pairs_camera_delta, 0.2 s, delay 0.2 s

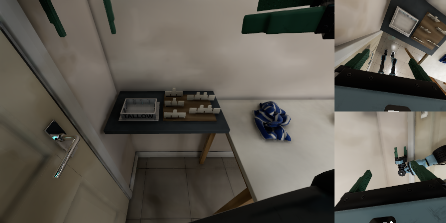R 145 -154 206, -82 -25 52, -54 66 -53, 110. L -199 -205 334, 0 72 70, 97 -16 16, 110. Base. Camera 499, 0 -72 -69

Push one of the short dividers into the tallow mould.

R: position x=+2 y=-2 z=+5 rotation rx=-0.2 ry=-0.1 rz=+0.1 | L: position x=+2 y=-2 z=+5 rotation rx=-0.2 ry=+0.0 rz=+0.1 | base forward=+56 left=-45 turn_left=+2.8
